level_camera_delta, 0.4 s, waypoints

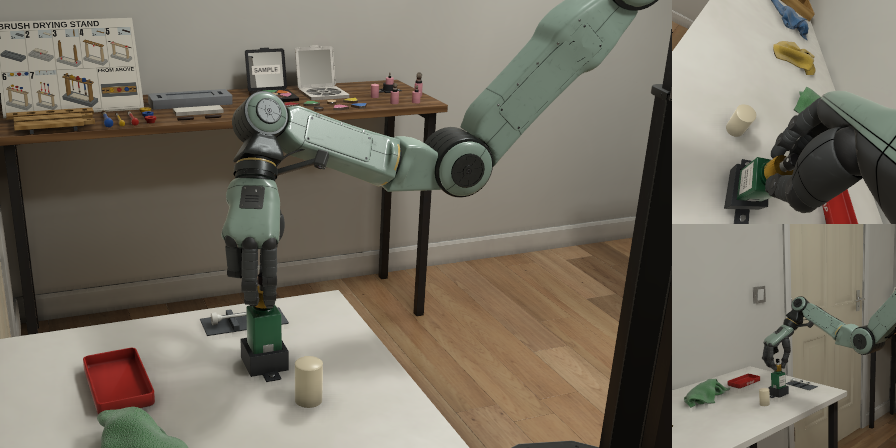R -98 559 1140, 0 100 0, -5 0 -100, 19, tips 20 35 148, 31 74 150, 7 73 149, -13 51 68. Camera 685, 1 37 93, 100 -2 0

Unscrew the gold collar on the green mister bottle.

R500500500501435500485t504539483i497479492m500484492r500499500
